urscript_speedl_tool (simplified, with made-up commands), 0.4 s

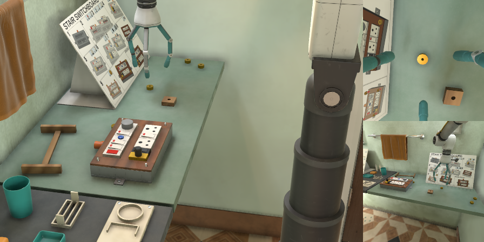R -108 698 1586, 0 100 -1, 83 -1 -55, 100, tips 0 -56 200, 50 29 200, -48 28 200. Base. Camera 779, 0 49 87, 100 1 0

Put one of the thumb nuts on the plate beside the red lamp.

speedl(in_tool([0.002, 0.000, 0.000, 0.00, 0.00, 0.00]), a=5)
rq_move(160)
set_thumb([0.000, 0.039, 0.000])
set_index([-0.031, -0.019, 0.000])
set_middle([0.033, -0.019, 0.000])
set_base([0.000, 0.000, 0.000])
